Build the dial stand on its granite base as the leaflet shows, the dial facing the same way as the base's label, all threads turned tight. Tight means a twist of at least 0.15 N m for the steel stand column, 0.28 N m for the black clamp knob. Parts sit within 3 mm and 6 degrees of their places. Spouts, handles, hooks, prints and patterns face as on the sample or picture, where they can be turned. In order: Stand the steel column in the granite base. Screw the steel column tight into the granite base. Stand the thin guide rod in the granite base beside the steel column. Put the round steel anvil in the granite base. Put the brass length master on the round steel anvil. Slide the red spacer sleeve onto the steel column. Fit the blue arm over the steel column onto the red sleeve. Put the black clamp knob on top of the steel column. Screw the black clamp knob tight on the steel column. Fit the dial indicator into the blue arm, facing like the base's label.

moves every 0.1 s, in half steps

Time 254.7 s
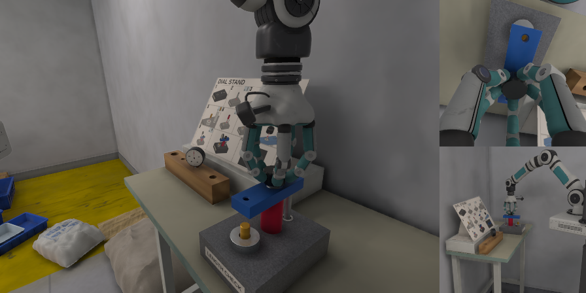C518 R523543337500600500515501599036t500479647i523493646m517523647r483523646l478494647e436430318

R496500501500604500500
R496500501502602499500
R497500502502602499500
R497500502500604500500
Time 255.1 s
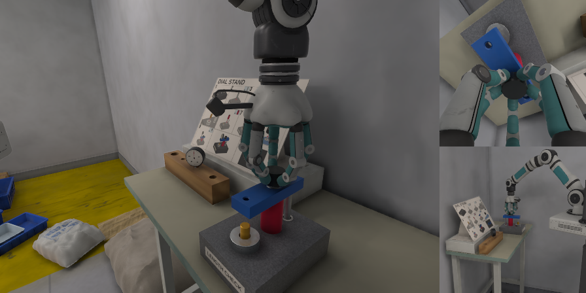C518 R522543337500600500574500568036t500479647i522493646m517523647r483523646l477494647e435430318

R498500501500604500500
R500500503500602500500
R500500503500602500500
R500500503500602500500
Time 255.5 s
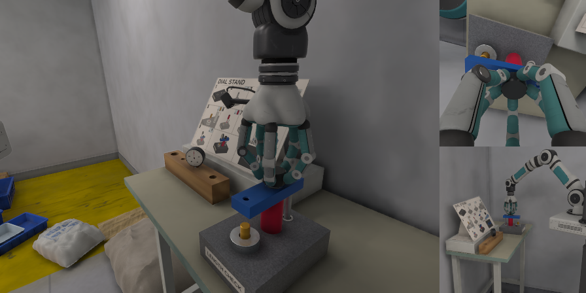C518 R522543338499600500599500486036t500479647i522493646m516523647r483523646l477494647e435430319

R501500502500602500500
R501500502500602500500
R501500502500602500500
R503500500499602498500
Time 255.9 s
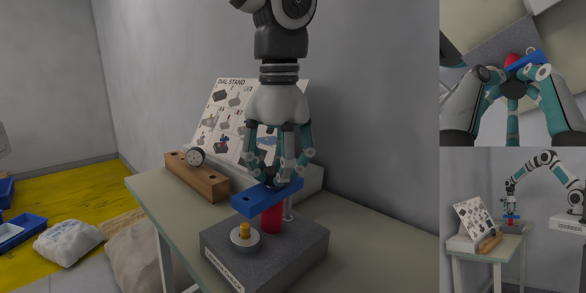C518 R522543339499600500561500421036t500479647i522493646m516523647r483523646l477494647e436431319

R502500499499602498500
R502500499500602500500
R502500499500602500500
R502500499500602500500t500506498i493505497r506491496l510504496
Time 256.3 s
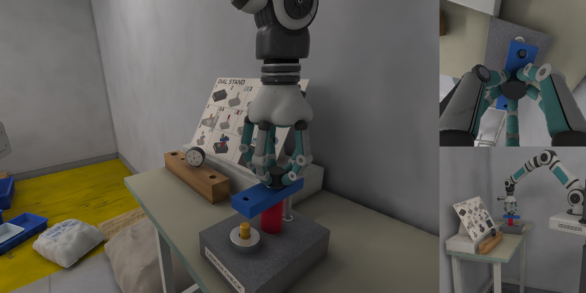C518 R523543339500600500488500401036t500479647i522493646m516523647r483523646l477494647e436431319

R502500496500602500500
R502500496500602500500
R500502497500596500500t500503499i496503499m496495498r503495498l506502498
R499502496500586500500t500500499i499500500m500499500r500499500l501500500
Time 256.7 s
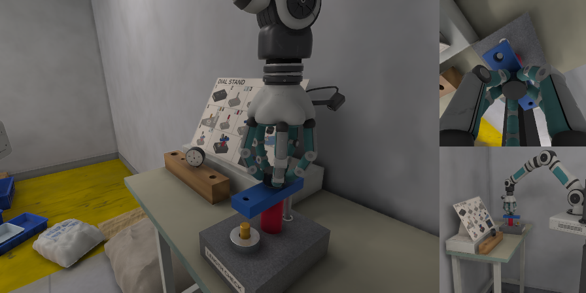C518 R524543339499600500429499430036t500480647i522493646m516523647r483524646l477494647e437431319

R499502496500564500500t500499500i500500499m500501500r499500500l499500500
R499502498500530500500i501500500r499500500
Rt500499500m500501500r499501500l499500500
Rt500499500i501500500l499499500
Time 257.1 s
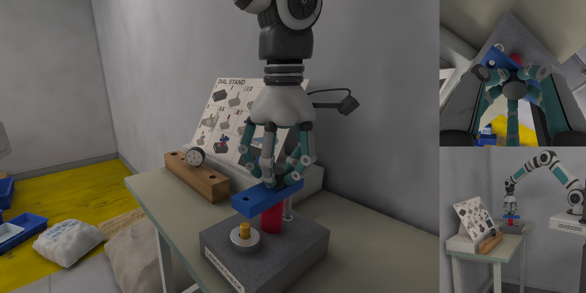C518 R524544339499600500408499461039t500478647i524493647m518525647r482525647l476494647e437432319

Rt500495499i505499499m502503499r497504499l495498499
Rt500492499i507498499m504505499r497505499l495498499
Rt500493500i506498500m503504499r498503500
Ri502499501m501501500l498498500
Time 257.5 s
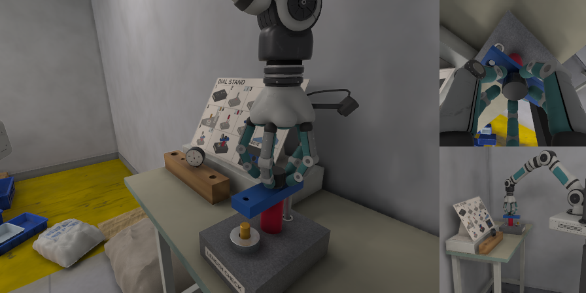C518 R524544339499600500408499461050t500471646i529491646m520528646r479529646l472492646e437432319

R498496497500486500500m499499500r500499501
R496498498500458500500m498497500r501498500l500499500
R497498500502430499500r502498500
R497498500502410499500m498497500r502498500
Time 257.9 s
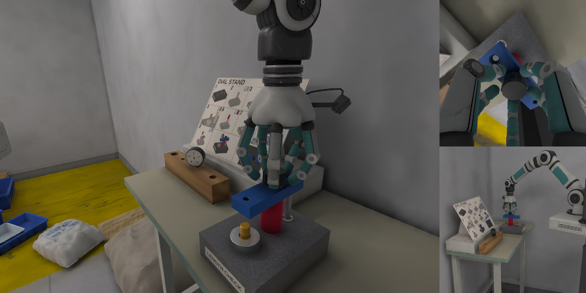C518 R523544339499600500419499442049t500470647i529491647m519527646r480528647l471491647e437431319

R496498498500402500500r502497500
R495498496500400500500
R495498496500398500500r501498500
R495498496500398500500
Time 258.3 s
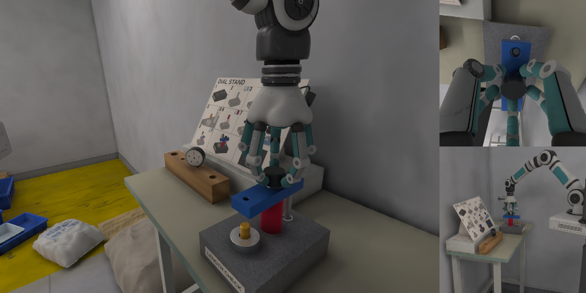C518 R523544339500600500480500402045t500470647i529491647m518525646r482525647l471491647e436431319

R498498497500398500500
R499496496500398500500
R499498496501398502500
R499498498501398502500
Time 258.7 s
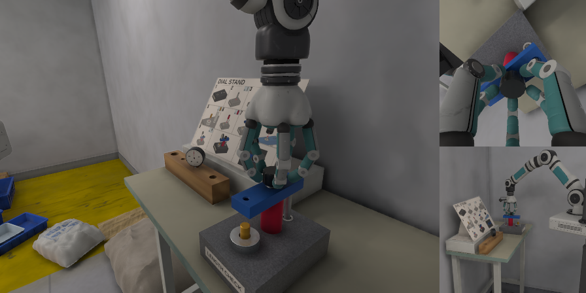C518 R523544338500600499554500416045t500470647i529491647m518525646r482525647l471491647e436431319

R499498498502398499500
R499498498502398499500
R498498497500398500500
R499498498500398500500
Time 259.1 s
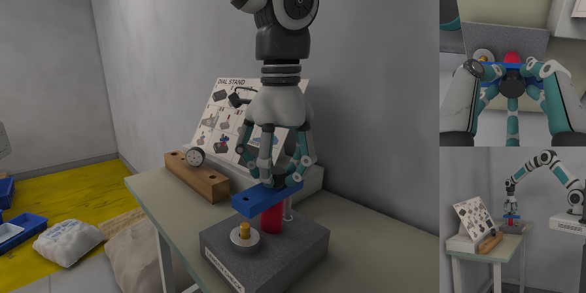C518 R523544338500600500598500478045t500470647i529491647m518525646r482525647l471491647e436431319

R499498498500398500500
R499498498500398500500
R499498498500398500500
R499498498500398500500
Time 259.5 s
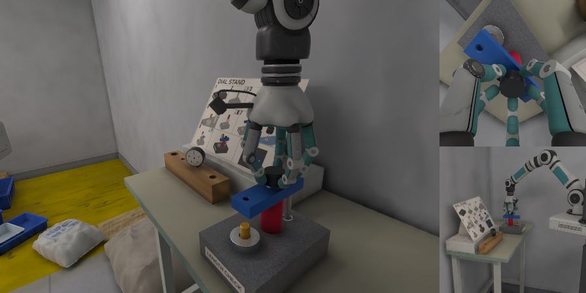C518 R523544338500600500579500561045t500470647i529491647m518525646r482525647l471491647e436431319

R498498497500398500500
R498498497500398500500
R499498498500400500500
R499498498500400500500
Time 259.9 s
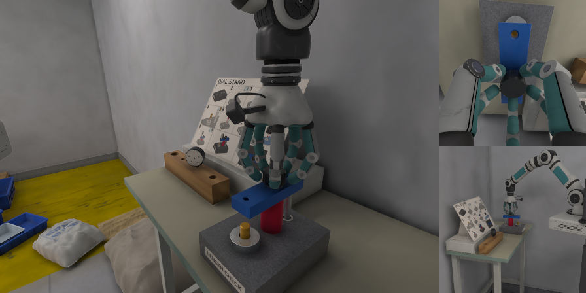C518 R523544338500600500514500599045t500470647i529491647m518525646r482525647l471491647e436431319

R497498500500398500500
R497498500500398500500
R499498498500398500500
R498498497500398500500
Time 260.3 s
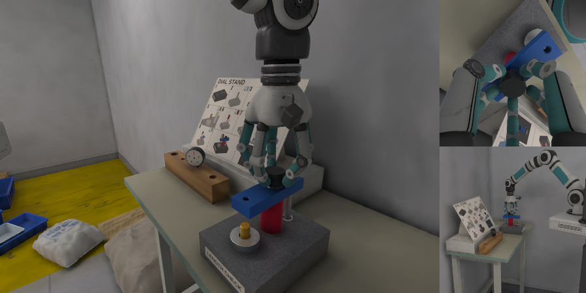C518 R523544338500600500440500580045t500470647i529491647m518525646r482525647l471491647e436431319

R498498497500398500500
R499496498501398502500t500502500i498500500l501500500
R499496498501408502500t500505500i495501500m498497500r503497500l504501500
R499498498502424499500t500506500r503496500l505502500
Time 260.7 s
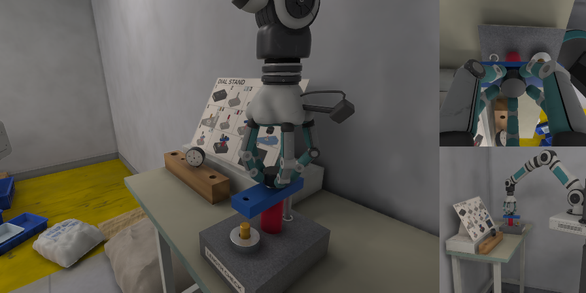C518 R523543338499600500402499518043t500472647i527491647m517524646r482524647l472491647e436431319

R498500497502476499500t500506500i495502500m498496500r503496500l505502500
R498498497500536500500t500506500i499500500m497496500r503496500l505502500
R499498498500576500500t500501499r500499500l501500500
R497500500500594500500t500504498i495502498m498498499r502496498l504501498
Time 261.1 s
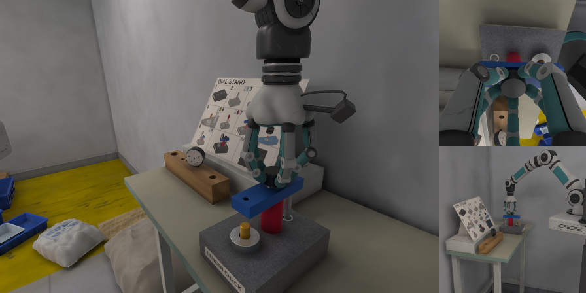C518 R523543338500600500403500524036t500476648i525491648m516522647r485522647l476492647e436431319

R496500498500602500500t500507496i489504495m495494496r504492496l508502496
R499500498500602500500t500509496i488505494m494493495r505492495l510503495
R499498498500602500500i489504495m495493496r505492496
R497498500500602500500
